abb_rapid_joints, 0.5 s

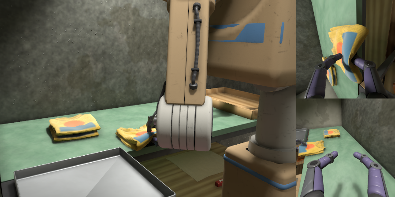R joints 47 21 -7 49 -77 -4 100, 555 -161 1019, 38 85 -37, 91 -41 1, 40, tips 0 -29 146, 0 28 147. L joints -20 16 -41 112 35 -34 4, 341 171 838, 78 -11 -62, -62 3 -78, 11, tips 0 12 147, 0 -16 147. Torso joints 591. Base. Camera -389 614 1175, 84 -49 -24, -51 -86 1
T_ROB_R: MoveAbsJ [46.8,21.0,-7.0,49.1,-77.5,-4.1,100.0], vmax, fine, tool0;
T_ROB_R: g_MoveTo 40.4;
T_ROB_R: Set_thumb [0.0,-28.5,146.1];
T_ROB_R: Set_index [0.0,28.5,146.6];
T_ROB_L: MoveAbsJ [-19.6,16.2,-40.9,112.0,34.7,-34.5,4.4], vmax, fine, tool0;
T_ROB_L: g_MoveTo 11.1;
T_ROB_L: Set_thumb [0.0,11.7,146.5];
T_ROB_L: Set_index [0.0,-16.0,146.6];
Set_torso [591.0];
Set_base [0.0,0.0,0.0];

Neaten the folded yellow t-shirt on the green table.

T_ROB_R: g_MoveTo 40.3;
T_ROB_R: Set_thumb [0.0,-29.3,146.0];
T_ROB_R: Set_index [0.0,29.1,146.7];
T_ROB_L: g_MoveTo 0.0;
T_ROB_L: Set_thumb [0.0,-15.3,135.0];
T_ROB_L: Set_index [0.0,19.1,130.5];
